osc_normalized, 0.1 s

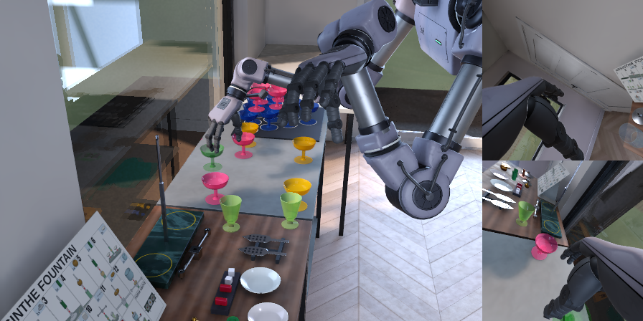R 563 -260 127, 0 -1 -100, 68 73 -1, 89, tips 15 -5 124, 25 98 125, 5 98 125, -11 40 66, -27 37 59. L 387 465 476, 10 58 -81, -68 -56 -48, 96, tips 15 12 123, 26 -105 124, 5 -106 125, -16 -106 122, -40 -102 103. Base. Camera 470 1165 762, 3 -90 -44, -100 -3 -1

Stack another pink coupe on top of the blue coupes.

[0.030, 0.139, -0.022, -0.004, -0.002, 0.102, -0.84, 0.000, 0.000, 0.000, 0.000, 0.000, 0.000, 0.000, 0.000, 0.000, 0.000, 0.000, 0.000, 0.000, 0.000, 0.000, 0.000, 0.000, 0.000, 0.000, 0.000, 0.000, -1.00, 0.000, 0.000, 0.000, 0.000, 0.000, 0.000, 0.000, 0.000, 0.000, 0.000, 0.000, 0.000, 0.000, 0.000, 0.000, 0.000, 0.000, 0.000]
